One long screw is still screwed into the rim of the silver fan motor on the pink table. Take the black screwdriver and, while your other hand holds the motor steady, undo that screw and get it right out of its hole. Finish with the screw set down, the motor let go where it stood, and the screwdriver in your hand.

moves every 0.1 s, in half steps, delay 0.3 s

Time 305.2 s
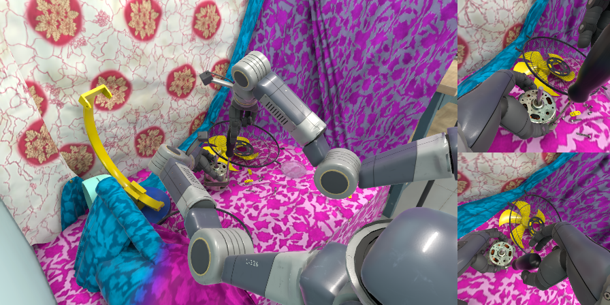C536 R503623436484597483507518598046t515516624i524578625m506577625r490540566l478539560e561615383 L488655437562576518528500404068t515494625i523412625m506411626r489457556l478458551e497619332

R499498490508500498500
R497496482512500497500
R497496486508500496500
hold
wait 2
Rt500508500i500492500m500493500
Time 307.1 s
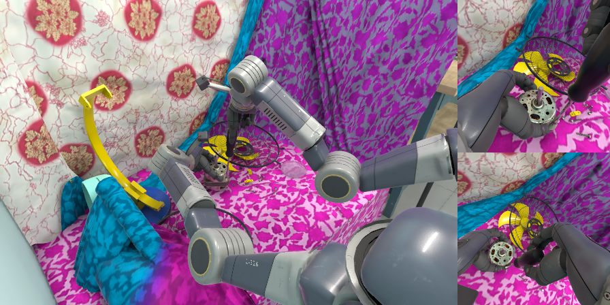C536 R502623434486598489507512599021t515529623i523565625m507564624r490540563l479540557e561617382 L488655437562576518528500404068t515494625i523412625m506411626r489457556l478458551e497619333

R496498494506486498500t502516496i498490497m500493498l500500498
R487496485514458493500t501513496i498492497m500495498r500501497l500501498
R481498481517428489500t501511497i498493498m500496498l500501498
R481498483517406489500t501509498i499494499m500497499r500501498l500501498
R485498487514394493500t501511497i499493498m500496499r500501498
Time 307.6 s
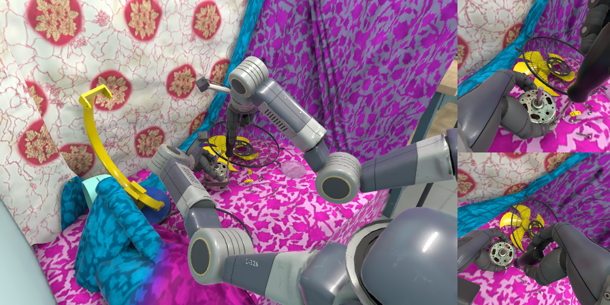C536 R501622433488599491499509600022t515528624i524565625m506564625r490540559l479540554e562617382 L488655437562576518528500404068t515494625i523412625m506411626r489457556l478458551e497619332

R492500492508390494500t502518495i499490497m500493498l500501499
R498500496504388498500r499501499
R502500498500388500500t502520494i499489497m500492497r499502499
R504500500500388500500
R504500500500388502500e495450546
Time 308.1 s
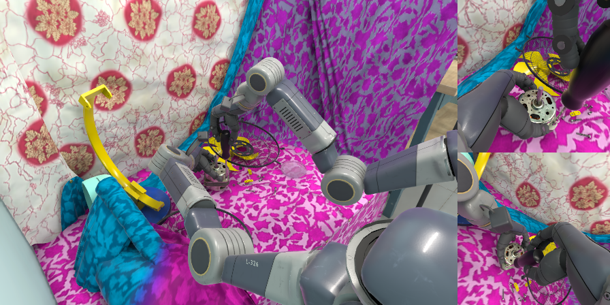C536 R497622430501600500418501558022t515527624i524564625m506564625r490542556l478542551e567623386 L488655437562576518528500404068t515494625i523412625m506411626r489457556l478458551e497619333

R506500496500390502500t502519494i498490497
R506500494502392502500t502518495
R508500496504400504500
R508500496504418504500
R506500496502442502500t502517496m499493498
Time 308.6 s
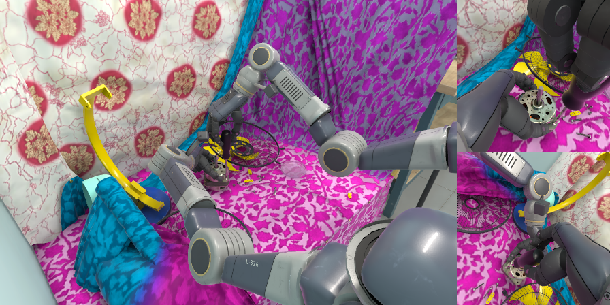C536 R497622429500600502410500457021t514528624i525564625m506564625r490543556l478542551e568612398 L488655437562576518528500404068t515494625i523412625m506411626r489457556l478458551e497619332

R506500496502472500500t502516496i498491498
Rm500494498
Rt502515496
Rt502513496i499492497m500495498
Rl502497502
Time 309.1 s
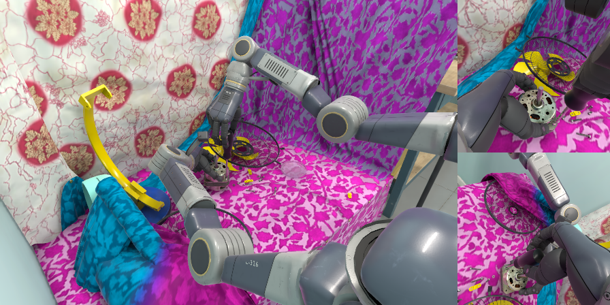C536 R498622429496600503446500416022t514527624i524564626m506564625r490543556l478542551e566593405 L488655437562576518528500404068t515494625i523412625m506411626r489457556l478458551e497619332

hold
Rl502497503
Rt502514497
hold
hold
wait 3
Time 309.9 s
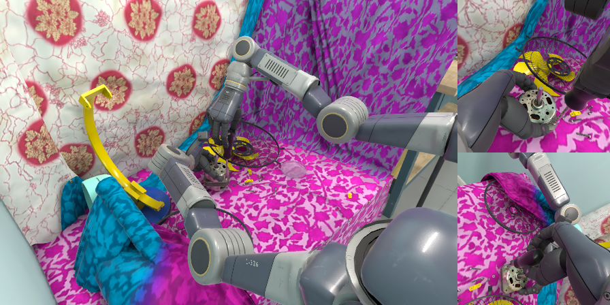C536 R498622429497600503446500416022t515527624i524564625m506563625r490543556l479538554e566593405 L488655437562576518528500404068t515494625i523412625m506411626r489457556l478458551e496619332

hold
R502498498
R502496496
R502494496
R502490496
R504488496
R508486496
R518482497
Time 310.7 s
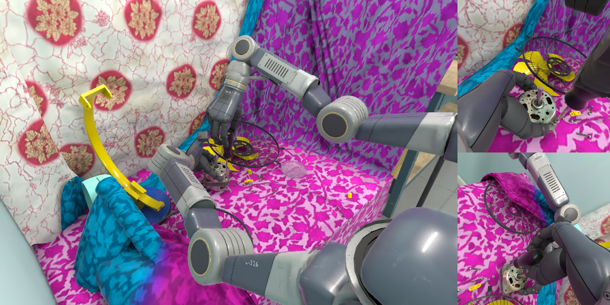C536 R498622429497600503446501416022t515527624i524564625m506563625r490543556l479538554e566593405 L488655437562576518528500404068t515494625i523412625m506411626r489457556l478458551e496619332

R530478500
R540476504498502502500
R548474507498506504500
R552474509500508504500e529530522
R563478517497516510500e562546541
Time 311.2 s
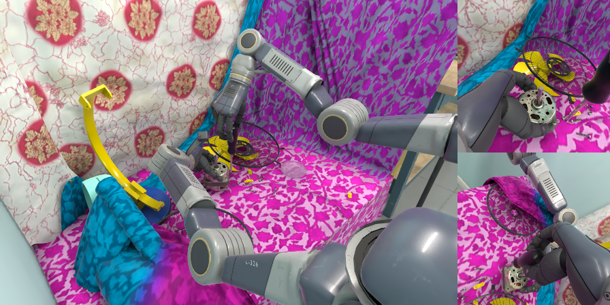C536 R502617429496600503446500416022t515527624i524564625m506563625r490543556l479538554e566595405 L488655437562576518528500404068t515494625i523412625m506411626r489457556l478458551e496619332

R585484527493530518500e586570545
R598492533491542526500e600586534
R602500540490548530500e609588518
R600502540490550530500e612580504
R594502537490548530500e608570494
